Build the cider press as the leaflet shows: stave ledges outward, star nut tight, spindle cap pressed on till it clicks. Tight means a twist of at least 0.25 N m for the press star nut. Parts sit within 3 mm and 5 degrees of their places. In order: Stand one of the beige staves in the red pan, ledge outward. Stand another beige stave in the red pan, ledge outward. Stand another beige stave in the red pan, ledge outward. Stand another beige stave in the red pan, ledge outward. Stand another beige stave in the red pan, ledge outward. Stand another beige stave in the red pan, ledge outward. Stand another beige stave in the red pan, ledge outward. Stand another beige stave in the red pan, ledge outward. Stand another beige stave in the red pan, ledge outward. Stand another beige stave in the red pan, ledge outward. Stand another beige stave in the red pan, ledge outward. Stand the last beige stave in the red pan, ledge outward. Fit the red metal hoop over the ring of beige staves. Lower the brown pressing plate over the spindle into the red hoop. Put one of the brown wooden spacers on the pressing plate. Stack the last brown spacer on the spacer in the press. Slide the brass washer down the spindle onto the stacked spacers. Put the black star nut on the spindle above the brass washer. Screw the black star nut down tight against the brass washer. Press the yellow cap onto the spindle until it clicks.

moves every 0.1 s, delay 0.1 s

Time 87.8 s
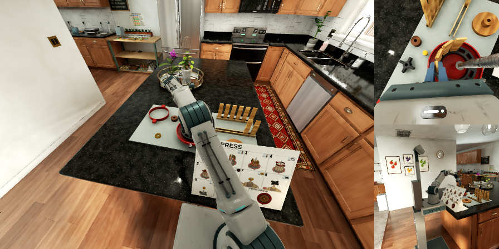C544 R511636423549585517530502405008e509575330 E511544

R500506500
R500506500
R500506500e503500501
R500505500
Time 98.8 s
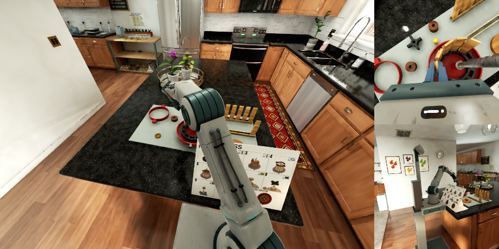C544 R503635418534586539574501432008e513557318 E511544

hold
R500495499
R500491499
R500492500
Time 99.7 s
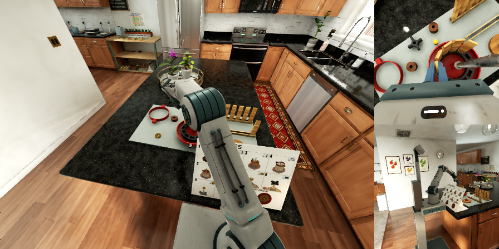C544 R503632418534586539574501432008e513556317 E511544

R500502500
R500503500
R501505500
R501506500
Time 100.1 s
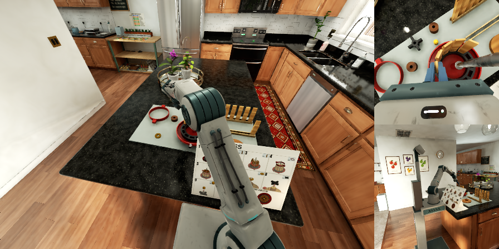C544 R503633418534585539574502432008e513556317 E511544

R500506500
R500506500
R500506500
R500505500
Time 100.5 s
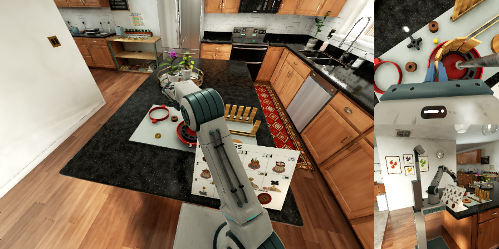C544 R503636418534585539574502432008e512557318 E511544

R500505500
R500506500
R500506500
R500505500
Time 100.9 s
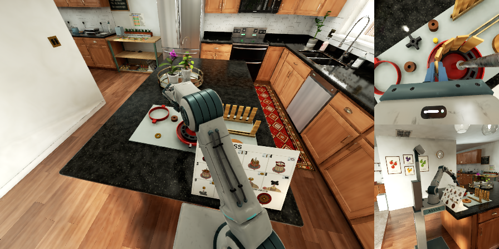C544 R503639418534585539574502432008e512558318 E511544

R500505499
R500505499
hold
R500501500
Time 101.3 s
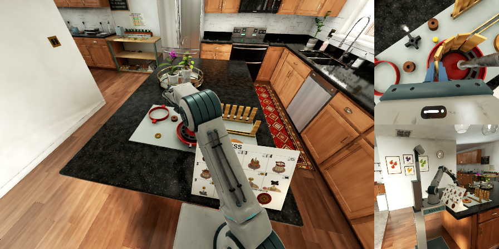C544 R503641418534585540574502432008e511558318 E511544

hold
hold
R500500500500500501515
R500500500500500501510
hold
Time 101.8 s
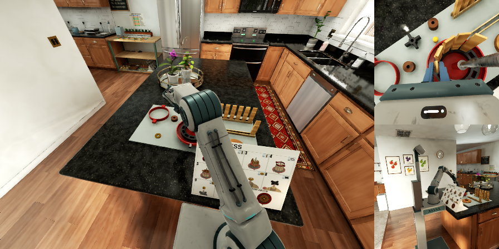C544 R503641418534586539574502432017e512558319 E511544

hold
R501497500
R501488500
R500477500500500500516
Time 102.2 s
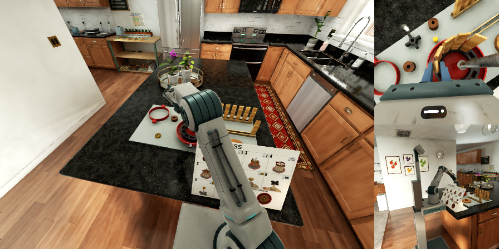C544 R503639418533586539574502433018e512558318 E511544

R500465499500499500500
R502456499500496500500
R507447498500492499500
R512442496500487499500
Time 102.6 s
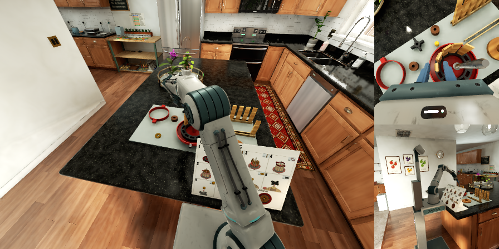C544 R504621418531585541578502437034e516551313 E511544

R519447493500483500500
R528456490500480500500
R538465486500477500500
R546472483500475500500
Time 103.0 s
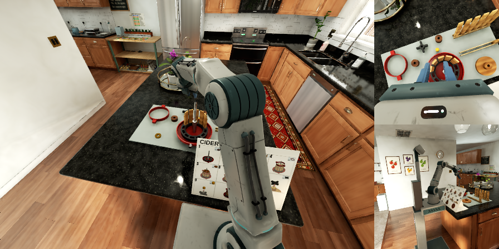C544 R516601413519585549593501462034e531538302 E511544

R553479481500474500500
R557487482500473499500
R559495483500473499500
R560501485500473499500
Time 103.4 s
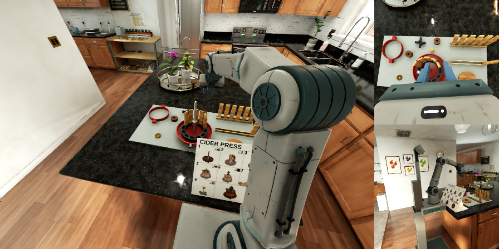C544 R539595405499585553600500501034e547531288 E511544

R560506487499472499500
R560511490499472499500
R560515493500472500500
R560519494500471500500
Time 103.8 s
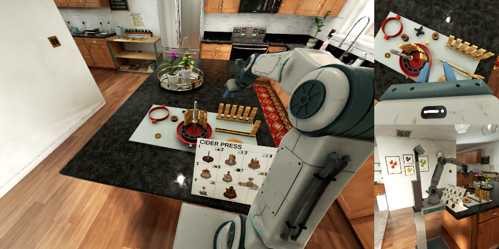C544 R565599401480585548592499540034e561532288 E511544

R559523496500471499500
R557526498500471499500
R555530500500472500500
R554533501500472500500
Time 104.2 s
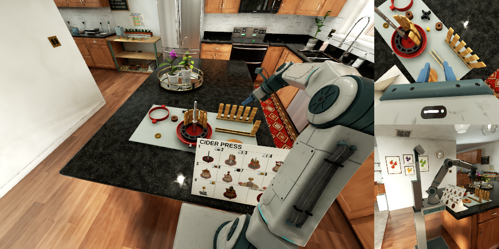C544 R592612399460586533563499578034e581543298 E511544

R552536502500473499500
R549540503500474499500
R543544503500477500500
R534545503500481500500
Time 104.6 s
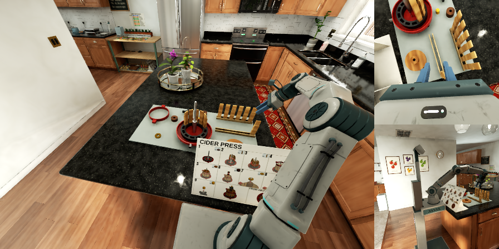C544 R610627400452586518533499594034e599566312 E511544

R521539502500488499500
R510529501500494499500
R503515500
hold
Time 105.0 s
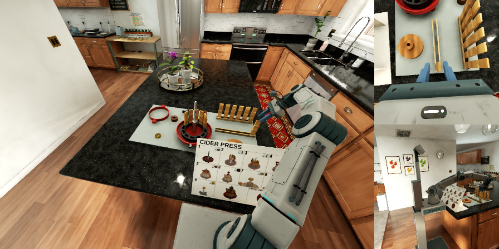C544 R617640401451586512522499598034e603578318 E511544

hold
hold
hold
R500507502
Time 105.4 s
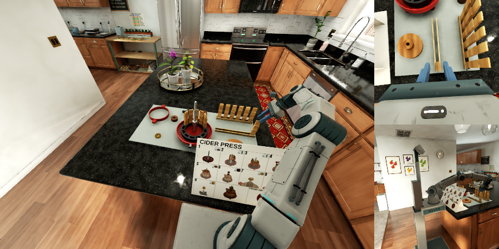C544 R617640401451586512522499598034e603578318 E511544

R499515503500501501500
R499517502
R500514500
R500510500
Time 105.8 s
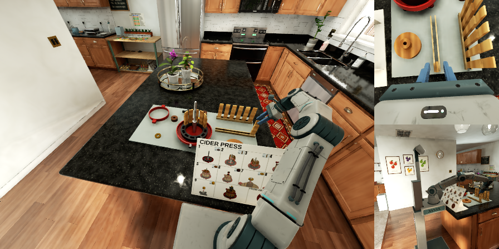C544 R616646402450586512523499597034e604580319 E511544

R500508500
R500505500
R500503500
hold
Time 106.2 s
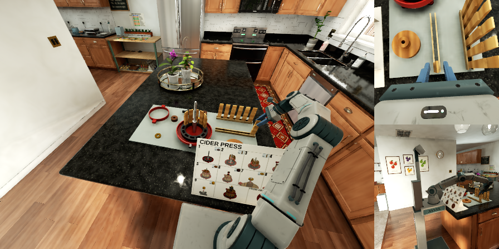C544 R616649402450586512523499597034e604581319 E511544

R500500500
R500499500500500500466
hold
R500500500
